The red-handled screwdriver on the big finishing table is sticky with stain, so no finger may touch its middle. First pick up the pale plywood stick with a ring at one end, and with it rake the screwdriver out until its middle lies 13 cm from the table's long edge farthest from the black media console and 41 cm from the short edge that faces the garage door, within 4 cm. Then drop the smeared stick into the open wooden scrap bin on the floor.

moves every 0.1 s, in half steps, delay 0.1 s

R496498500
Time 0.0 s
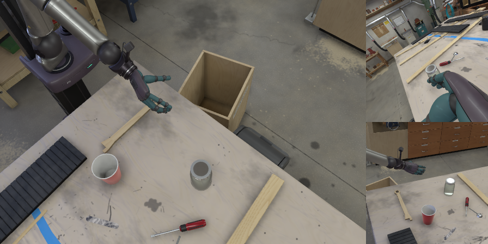C561 R469727406587549507502511401096t515488623i521606624m504606625r487607622l472604602e361652469

hold
Ri501500500r500489501l500498501
Ri502500500m501500500r500458494l502476507
Ri502500500m502500500r502437467l506446496
R498498500m502500500r503450448l507439468
Rl505462455
Rl501489465
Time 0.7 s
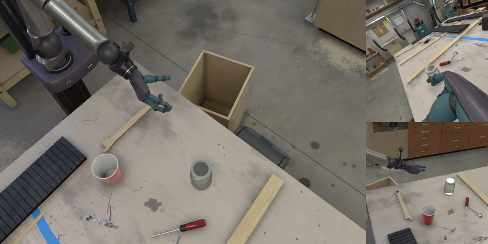C561 R469727406587549507502511401096t515488623i523605624m506606625r489543590l477549597e361652469

Rl500500486
Rt500501500i500499500m500499500r500501495l500501494
R494498502498498502500t500512501i500485501m500488500
R490498502496498506500
R484496505494494512500t500514501i501487500m500488500
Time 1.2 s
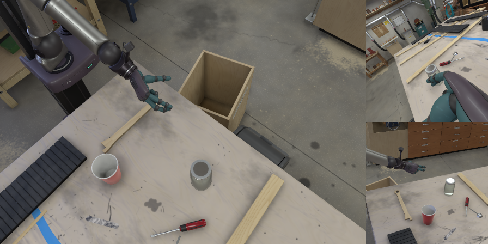C561 R469727406587549507502511401095t515491624i523601625m506603625r490540567l478538561e361652469

R476496507491492518500t500512500i501489500m500488500
R472496507489490524500t500512500i500495500m500488500
R472494507487490525500t500505500i500495500m500494500
R474494509487490525500t500504500i500497500m500495500
R476492509487490523500t500508500i500495500r500500499l500501499
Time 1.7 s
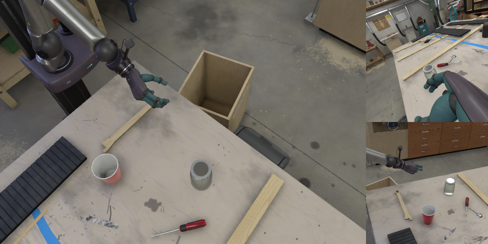C561 R466727407580559508506506400059t515510624i524584625m506584625r490540566l478539560e361651476

R474492507487490523500t500501500i500499500m500499500
R466492509485488529500t501515498i499492499m500492498r500500498l501500498
R460494510481484537500t500498500i500501500m500499500r500500501l501500500
R454494514478482543500i500502500r500500501
R452496514476482545500l500500501
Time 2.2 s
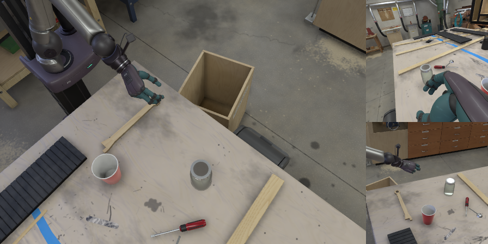C561 R460727409568573508513498401042t516520624i523577625m506577624r490540565l479539558e363652488

R451498514476482547500i500501500
R451502514478482547500
R453506516478482547500
R453510516478480547500
R453512516476480547500
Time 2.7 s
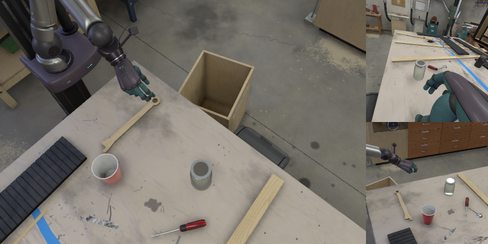C561 R451728412542591502527489404053t515513624i524581625m506580625r490540566l479539559e365655499

R453516516476480547500
R453520516476480547500
R455522518476482547500
R455526518476482547500
R455528518476482547500
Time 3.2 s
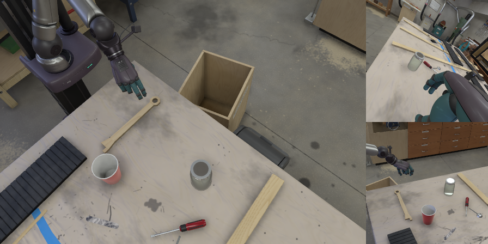C561 R441731414513599490543486411053t515513624i524581625m506580625r490540566l479539559e366658508

R453532518478480547500
R453534518478480547500
R453538518478480547500
R453540520476482547500
R453542520476482547500
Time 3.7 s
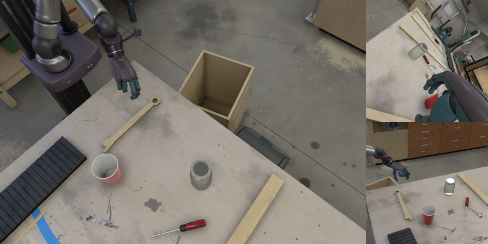C561 R432738417485596475558488420053t515513624i524581625m506580625r490540566l479539559e369663517

R455544518478482547500
R457542516480482543500
R460536514481484539500
R468528511485488531500
R478520509489492520500
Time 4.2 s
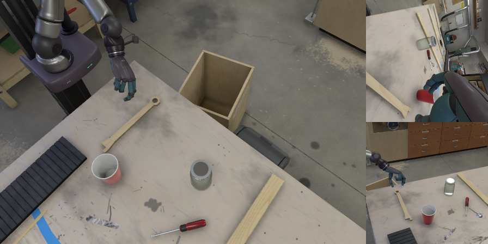C561 R423745420462583459570496428053t515513624i524581625m506580625r490540566l479539559e372670526

R486512505494494512500
R492506500
hold
hold
hold
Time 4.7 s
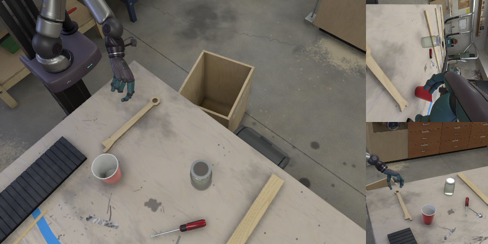C561 R420748421456577453573500432053t515513624i524581625m506580625r490540566l479539559e373673529

hold
hold
R496498500
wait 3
R496500498t500502500i500499500m500499500
R496506492502500498500t500506500i500498500m500497500
R491512484506500494500t501520497i499491499m500491498r500500498l500500498
R487526472514500487500t500507499i500497500m500497499r500500499l501500500
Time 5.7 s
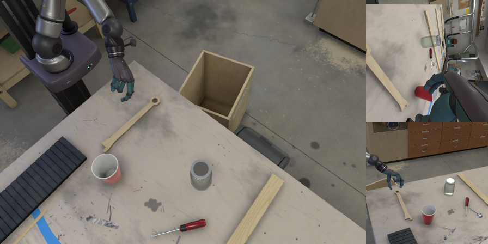C561 R420748421456577453573500432050t515515625i524580625m506579625r490540566l479539559e373673529

R478538459519500483500t501519496i499489499m500489498r500500498l500500499
R474552447527500477500t499491501i501502500m500502501r500500501l500500501
R470560437529500473500
R470560437531500471500i501505501m500506501
R472556441527500473500
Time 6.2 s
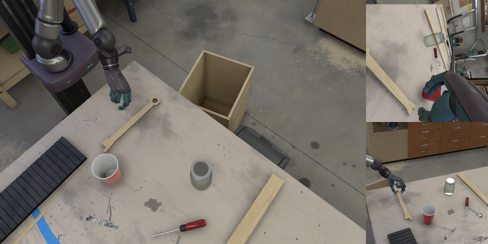C561 R417756414465586464573501432037t515523624i524575625m506574625r490540566l479539559e374664514

R474548449525500475500
R478538459519500479500
R483528467515500481500
R485524473513500485500
R487522474512500488500
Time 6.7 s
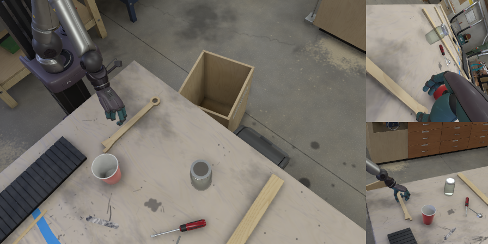C561 R413766405479595478573501432043t514518624i524576626m506576625r490540566l479539559e370654488

R487522476512500488500
R487520476512500488500
R487520476512500490500
R487522478510500490500
R487524480510500490500
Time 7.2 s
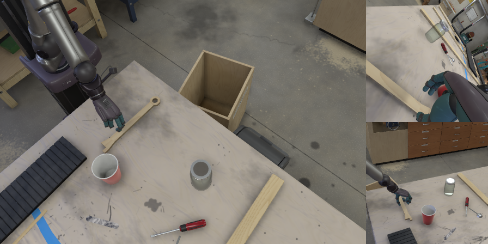C561 R411770401486598486573501432044t514518624i524576626m506576625r490540566l479539559e364652472

R489524480510500490500
R489526480510500490500
R489526480510500490500
R489536480512500488500
R489546480513500485500
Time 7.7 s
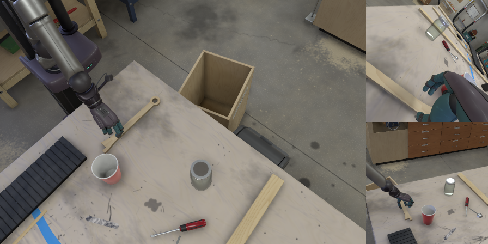C561 R410775397492599492573501432044t514518624i524576626m506576625r490540566l479539559e358653458

R491548482513500485500
R494540488
R496526496506500492500
hold
R498506502502500498500
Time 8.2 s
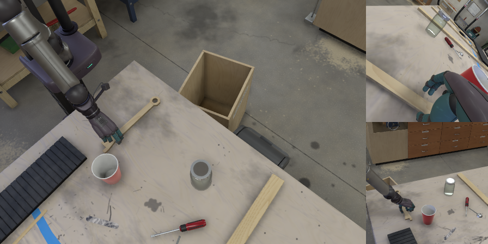C561 R409783394499600499573500432044t514518624i524576626m506576625r490540566l479539559e351657442

hold
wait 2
R498500500
R498504502
R498508502
R498510502
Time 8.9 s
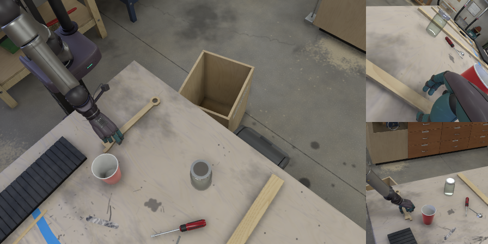C561 R409784394500600500573500432044t514518624i524576626m506576625r490540566l479539559e350658440

R498510502
R498510502
R498510502
R498510502
R498512502
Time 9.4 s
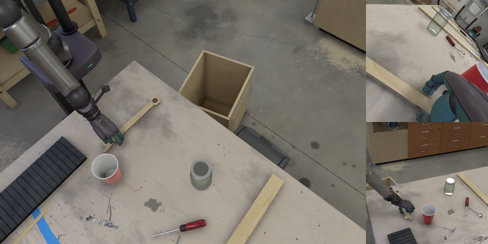C561 R409786394500600500573500432044t514518624i524576626m506576625r490540566l479539559e351659439

R498512502
R498498502
hold
hold
hold
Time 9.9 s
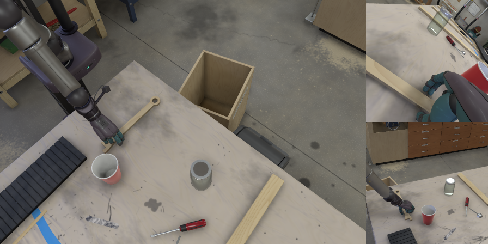C561 R409787394500600500573500432044t514518624i524576626m506576625r490540566l479539559e352659438

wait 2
Rt501502500i500497499m500498500
Rt501505500i500494499m500495500
Ri500495500
Rt500504500i500496500m500496500
Rt500503500i500497500m500496500
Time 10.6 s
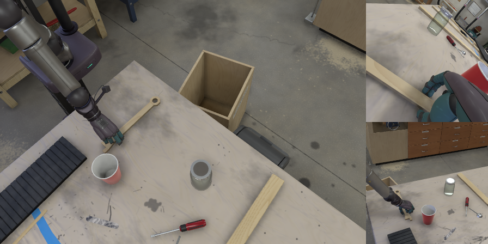C561 R409787395500600500573500432034t515522624i524571625m506572625r490540566l479539559e352659438

Rt500503500i500496500m500496500
Rt500503500i500496500m500496500
Rt500503500i500496500m500496500
Rt500503500i500496500m500496500
Rt500499500i500501500m500495500
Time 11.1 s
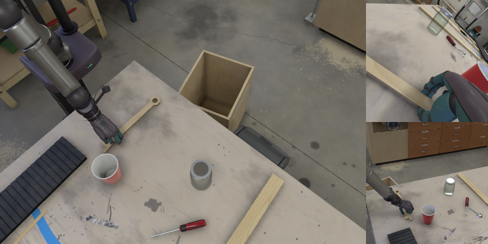C561 R409787395500600500573500432026t515525624i524566625m506566625r490540566l479539559e352659438

Rt500507499i499498500m500497499
Rt501519495i498492498m500493497r500500497l500500498
Rt503530490i498487496m500489495l501500497
R498494500i499487495m499488494r500500497
R498486500t503529490i498485495m499485494r500500497l501501498
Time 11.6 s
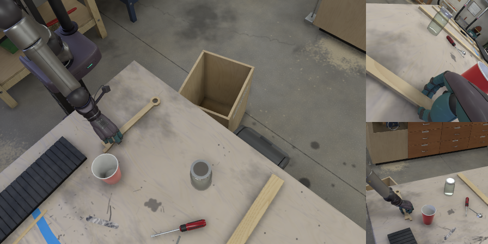C561 R409787395500600500573500432022t515528624i523565625m506565625r490540563l479539557e352659438

R500470498500498500500r500500497l500500498
R504454498498498500500t503529489m500486494r500500497l500500498
R510432492492496502500r500500497l500500498
R515416485486494505500
R523398479478490505500r500501497l500501498
